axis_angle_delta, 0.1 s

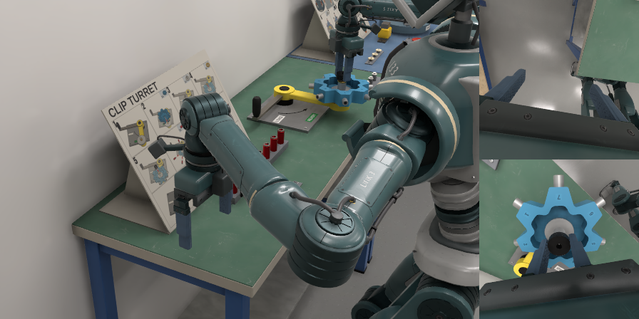R 422 -451 136, 0 0 -100, -83 56 0, 34. L 301 418 181, 1 0 -100, 0 -100 0, 110. Base. Camera -195 1113 798, 46 -74 -50, -85 -53 1

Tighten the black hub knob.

right position: 0.0 0.0 0.0; rotation: 0.00 0.00 -1.00 16.5; gripper: 2.9
base: 0.0 0.0 0.0
